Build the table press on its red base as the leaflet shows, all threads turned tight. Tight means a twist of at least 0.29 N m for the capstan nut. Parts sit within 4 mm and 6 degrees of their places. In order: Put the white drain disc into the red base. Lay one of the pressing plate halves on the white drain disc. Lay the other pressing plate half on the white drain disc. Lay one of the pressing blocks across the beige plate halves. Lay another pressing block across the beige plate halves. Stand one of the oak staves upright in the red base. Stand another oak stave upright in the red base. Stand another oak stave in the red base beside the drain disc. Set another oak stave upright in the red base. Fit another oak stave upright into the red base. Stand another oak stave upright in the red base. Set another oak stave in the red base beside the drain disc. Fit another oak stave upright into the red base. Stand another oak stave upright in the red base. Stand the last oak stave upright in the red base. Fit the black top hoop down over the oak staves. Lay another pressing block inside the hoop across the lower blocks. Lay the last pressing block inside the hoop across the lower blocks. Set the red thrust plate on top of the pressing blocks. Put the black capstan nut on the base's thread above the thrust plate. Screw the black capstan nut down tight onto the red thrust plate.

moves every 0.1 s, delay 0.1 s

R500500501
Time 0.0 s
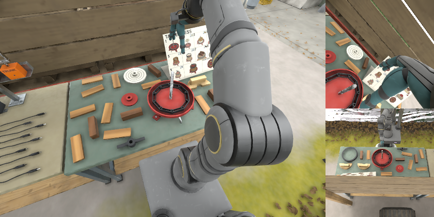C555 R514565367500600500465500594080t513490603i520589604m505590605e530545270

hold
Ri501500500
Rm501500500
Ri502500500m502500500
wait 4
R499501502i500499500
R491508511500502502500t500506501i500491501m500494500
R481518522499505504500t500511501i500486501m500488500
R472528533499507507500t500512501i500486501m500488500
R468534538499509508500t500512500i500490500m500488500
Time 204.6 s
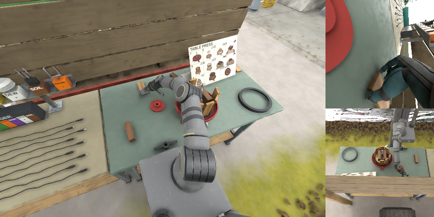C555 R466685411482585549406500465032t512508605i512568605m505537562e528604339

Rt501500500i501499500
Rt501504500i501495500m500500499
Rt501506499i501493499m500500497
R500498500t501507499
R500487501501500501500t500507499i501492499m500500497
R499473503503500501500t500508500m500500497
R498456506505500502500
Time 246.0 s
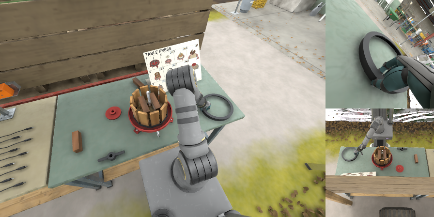C556 R568684375499600500594501534000t515533604i518546601m503543599e516574326

R500489500
R501480500
R501467500
R500461501
R500459501
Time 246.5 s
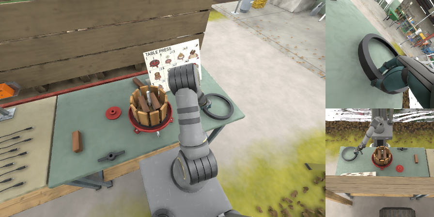C556 R568679374499600500594501534000t515533604i518547601m503543599e518569323

R500465501
R500478500
hold
hold
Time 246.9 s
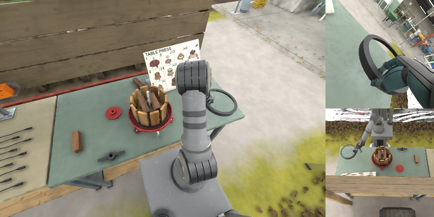C555 R568667375498600500594502534000t515533604i518547601m503543599e521561316

hold
hold
hold
R500499501
hold
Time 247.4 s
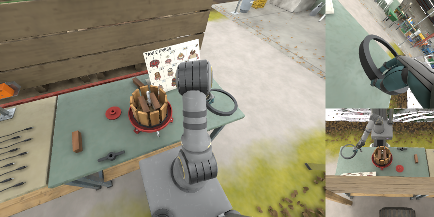C556 R568666374498600500594502534000t515533604i518547601m503543599e522561315

R501499501
hold
hold
hold
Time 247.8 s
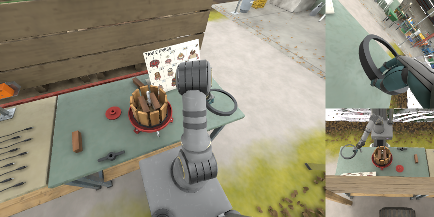C556 R568667375498600500594502534000t515533604i518547601m503543599e522561316

R489490497500497498500
R477481493500495498500
R466472489501492498500
R462468487501491498500
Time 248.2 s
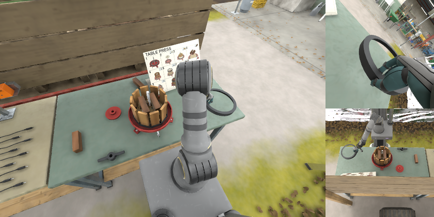C556 R565664373498600500593502536000t515533604i518547601m503543599e521559313

R461465487501490499500
R460464487500490499500
R460464487500490499500
R459465487500490499500
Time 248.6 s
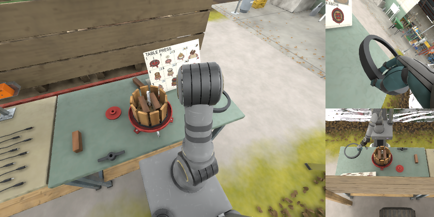C555 R551653369498600500588502547000t515533604i518547601m503543599e521551298

R459465487501490499500
R459466487501490499500
R459466487501490498500
R458467487500490498500
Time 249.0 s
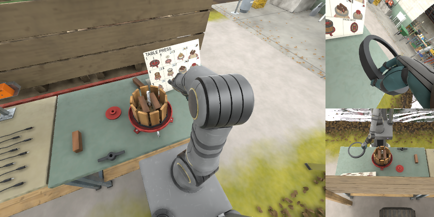C555 R536640363497600500582502558000t515533604i518547601m503543599e526546284

R456468487500490499500
R456469487501490499500
R455470486501490499500
R455471486501490499500
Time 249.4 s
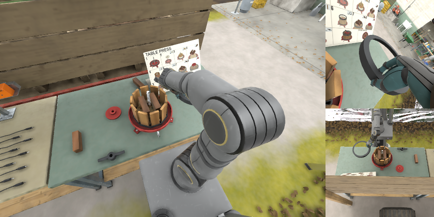C555 R520630358497600500574503567000t515533604i518547601m503543599e531545275

R454473486501490499500
R453475485501490499500
R452478485501490499500
R451481484501490499500
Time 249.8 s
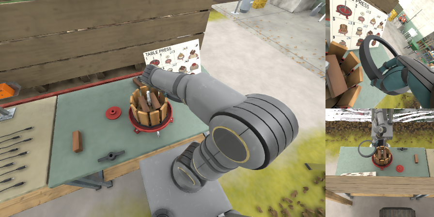C555 R504620353496600499565503576000t515533604i518547601m503543599e533546271

R450486485501490499500
R450490484501490500500
R450497484501490500500
R453503485501490500500
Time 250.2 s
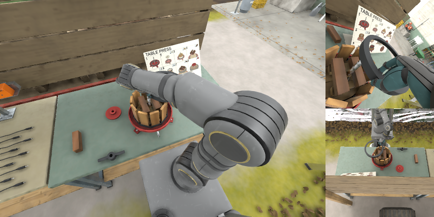C555 R485615346496600499555503584000t515533604i518547601m503543599e531545273

R462511488501492499500
R473516491501494499500
R486520496
R495521499
